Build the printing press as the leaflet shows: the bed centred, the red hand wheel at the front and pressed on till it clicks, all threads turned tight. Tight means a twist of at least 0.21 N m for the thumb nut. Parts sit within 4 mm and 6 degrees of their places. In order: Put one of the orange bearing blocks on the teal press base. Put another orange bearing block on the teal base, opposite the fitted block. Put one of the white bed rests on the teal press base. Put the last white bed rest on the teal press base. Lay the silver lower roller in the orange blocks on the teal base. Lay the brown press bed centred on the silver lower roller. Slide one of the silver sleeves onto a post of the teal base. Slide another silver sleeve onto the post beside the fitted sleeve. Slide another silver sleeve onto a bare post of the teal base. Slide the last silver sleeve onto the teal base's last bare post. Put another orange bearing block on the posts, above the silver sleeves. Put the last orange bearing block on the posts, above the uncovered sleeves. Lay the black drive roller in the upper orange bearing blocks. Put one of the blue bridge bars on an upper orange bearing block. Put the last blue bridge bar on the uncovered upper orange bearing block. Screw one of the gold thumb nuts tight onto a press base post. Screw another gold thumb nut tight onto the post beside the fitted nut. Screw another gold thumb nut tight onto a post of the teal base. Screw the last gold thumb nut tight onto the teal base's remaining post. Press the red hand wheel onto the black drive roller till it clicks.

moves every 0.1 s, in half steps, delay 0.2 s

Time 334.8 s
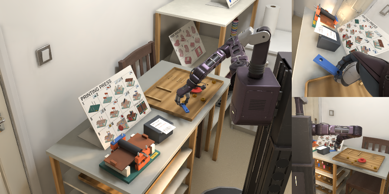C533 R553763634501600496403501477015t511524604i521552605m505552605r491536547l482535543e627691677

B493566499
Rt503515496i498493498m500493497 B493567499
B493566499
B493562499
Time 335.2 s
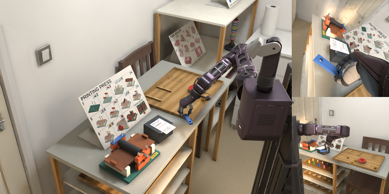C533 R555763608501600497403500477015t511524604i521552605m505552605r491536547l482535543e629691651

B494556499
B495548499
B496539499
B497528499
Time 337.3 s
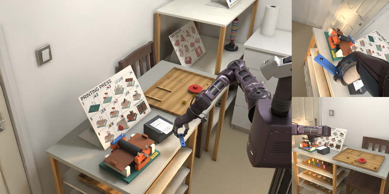C533 R542759564500600496400500496015t513524604i520552605m506552605r491536547l482535543e615695612

R421478457498540501500
R422478459498540501500e392506459
R422478459500540500500e392498452
R422480459500540500500e395486445
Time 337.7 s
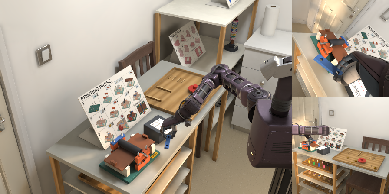C533 R525754556499600495403500526015t513524604i520552605m506552605r491536547l482535543e589699606

R425482459500538500500e401472439
R427486463498536501500e411456437
R438494468499530503500e426458442
R451502474501526502500
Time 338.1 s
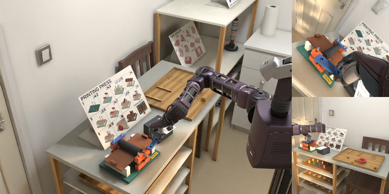C533 R512751549498600495412501547015t513524604i520552605m506552605r491536547l482535543e574696598

R471512483500516500500
R485514491500508500500
R497510495
hold
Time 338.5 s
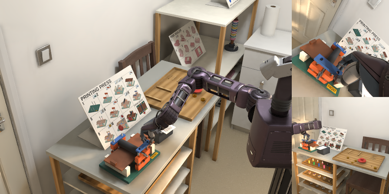C533 R503752544497600495420501560015t513524604i520552605m506552605r491536547l482535543e562691588

hold
hold
hold
hold
hold
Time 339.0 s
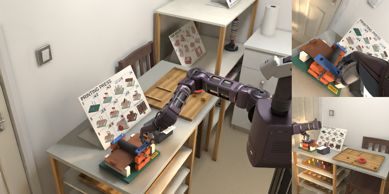C533 R503753544497600495420500560015t513524604i520552605m506552605r491536547l482535543e561692587

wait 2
R502500499501500502500
R500500500502500503500
R500502500503500505500
R500502500
R500506500
R500508500499498503500
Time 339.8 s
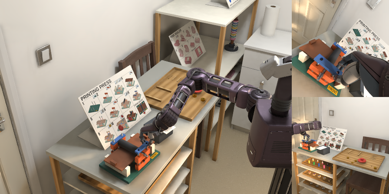C533 R503753544495600497420498560015t513524604i520552605m506552605r491536547l482535543e562693587

R502510499
R503510498
Re485442479
Re485440479
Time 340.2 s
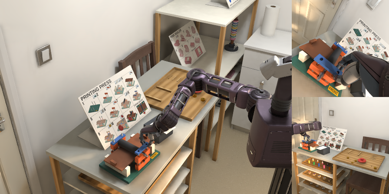C533 R503755545494600496419497559015t513524604i520552605m506552605r491536547l482535543e562694587

Re485438479
Re485438479
Re485438479
Re485438479
Re485438479
Re485438479
Re485438479
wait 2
R501498497501502497500
R501498497500502496500e494486494
R499496498498502497500e494480494
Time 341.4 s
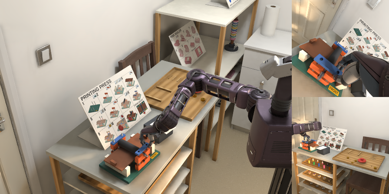C533 R503756545494600497420497559015t513524604i520552605m506552605r491536547l482535543e562694587

R501498497498500497500e496480498
R502500499e500490500
R502504499e496492498
R502508499
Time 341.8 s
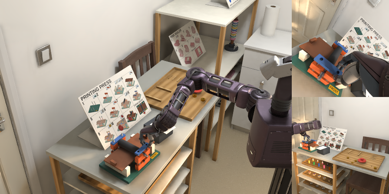C533 R503756545496600495420500560015t513524604i520552605m506552605r491536547l482535543e561692586

R501510497
R502510499
R502508499t501515495i499493498m499494497
R503504498
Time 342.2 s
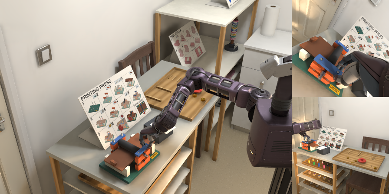C533 R503757545497600496420500560015t513524604i520552605m506552605r491536547l482535543e560691585

R502502496500498500500
R503500498500500500500
R503500501500504500500
R502500499500506500500
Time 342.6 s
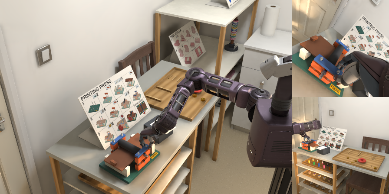C533 R503759544497600495419500559015t513525604i520553606m505553605r491536547l482535543e560692585

R500500500
R499500498500498500500
R501500497500494500500
R501504497
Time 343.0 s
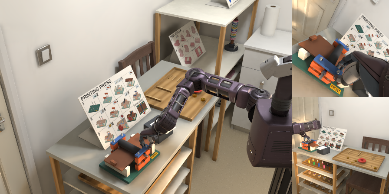C533 R503759545497600495421500561015t513525604i520553606m505553605r491536547l482535543e560692585

R503508498500500500500
hold
hold
hold
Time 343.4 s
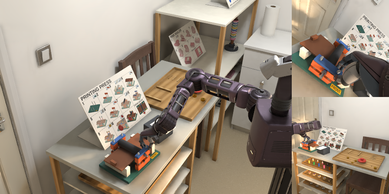C533 R503760545497600495420500560015t513525604i520553606m505553605r491536547l482535543e560693585

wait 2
Rt501508498i500496499m500496499
Rt501500500i500499500m500499500
Rt500498500i500502500m500502500
Rt500496500i500504500m500504500
Rt500494500i500509500m500507500r500500501l500500501
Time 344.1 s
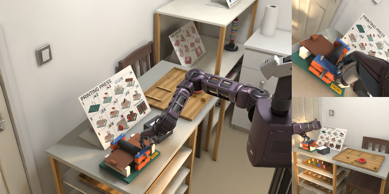C533 R503760545497600495420500560017t513523604i520553606m506553605r491536547l482535543e560693585

Ri500507500m500506500r500500503l500500503
Rt500497500r500499503l500499503
Ri500501499r500498505l501498505
R503492501r500499503l500499503
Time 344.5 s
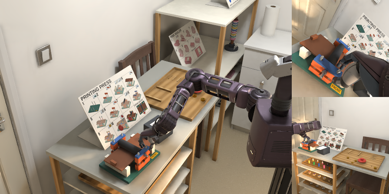C533 R503760545497600495420500560030t513518604i520561606m506560605r491536549l482535545e560693585

R503476505r500500503
R514464527r500500502l500500501
R531462561
R546474589500498500500t500496500i500504500m500505500
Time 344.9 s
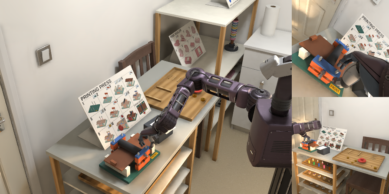C533 R503758546497600495420500560031t513517604i520561605m506561605r492535553l481534548e561692586

R552490606r500500501l500500501
R554506610502498499500
R554512610
R555514607502498499500r500499501
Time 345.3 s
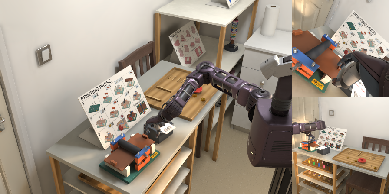C533 R511754563497600495420500559037t513514604i520564605m506565605r492534554l482533549e574690598

R553514608502498499500
R554514610502498499500
R554514613502498499500l501499501
R554512610503498501500
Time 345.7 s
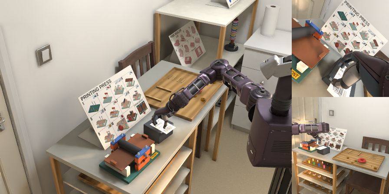C533 R521757584498600496419500558039t513514604i520565605m506565605r492534556l482533550e593692608

R554512610503498501500
R553512608
R553514611502498499500
R553514611
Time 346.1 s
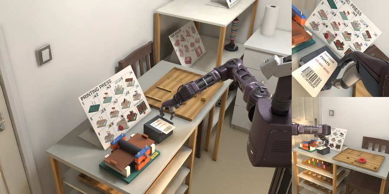C533 R531759606498600497418500557039t513514604i520565605m506565605r492533556l482533550e611693612

R553514611502498499500
R553512611
R553512611504498500500
R553512611
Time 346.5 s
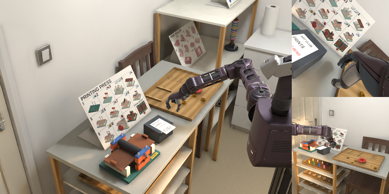C533 R541762628499600497417501556039t513514604i520565605m506565605r492533556l482533550e623693613

R553514611
R552516609502498499500
R551518608503498498500
R546518596
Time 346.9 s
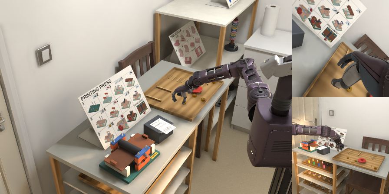C533 R551765650499600498417500555039t513514604i520565605m506565605r492533556l482533550e627693612

R537522578
R529524557
R516522533
R507516515502500499500
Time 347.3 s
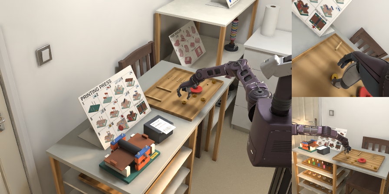C533 R559770667500600499416501554039t513514604i520565605m506565605r492533556l482533550e620694613

R501508502502500499500
hold
hold
R500498496
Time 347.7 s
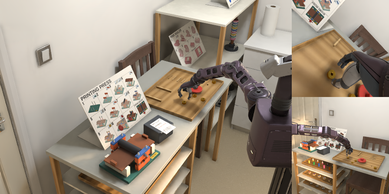C533 R561773671500600499416500554039t513514604i520565605m506565605r492533556l482533550e615697612

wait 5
R499496494
hold
hold
R500496496
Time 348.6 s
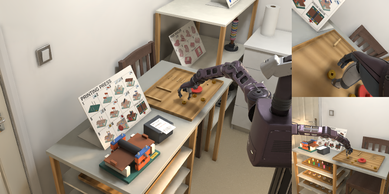C533 R560773671500600499416500554039t513514604i520565605m506565605r492533556l482533550e615697612

hold
hold
R500502496
R500508496503498501500
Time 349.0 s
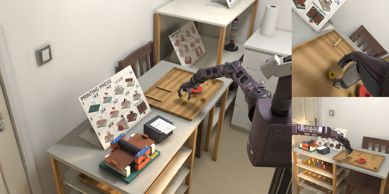C533 R560773671500600499416500554039t513514604i520565605m506565605r492533556l482533550e615697612

R497510495
R497510495
R497516495
R500526496
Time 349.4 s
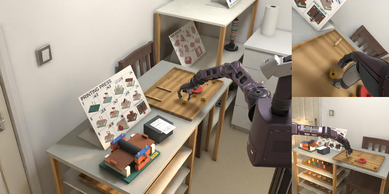C533 R560775671500600501415499553039t513514604i520565605m506565605r492533556l482533550e614697612

R501528497
R500524496t500503500i500497500m500497500
R501516497t500505500i500496500m500495500
R500508496
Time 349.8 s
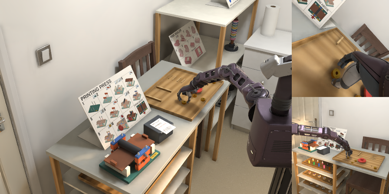C533 R560780670500600500415500553038t513514604i520565605m506565605r492533556l482533550e611701611

R501502497t500504500i500496500m500496500
Rt500503500i500496500m500495500
R499498498t500503500
Rt500503500i500497500
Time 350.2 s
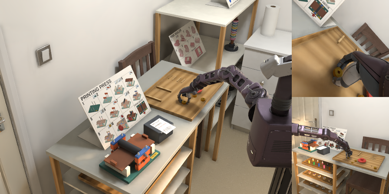C533 R560782670500600500415499553029t513518604i520560605m506560605r492533556l482533550e610702611

Ri500499500l500500499
R500498496t500508499i499497500m500497499r500500498l500500498
Rt500510497i499497499m500496498
Rt500507498r500500497l501500498
Rt501507498l501500498
R501492497m499495499r500500498
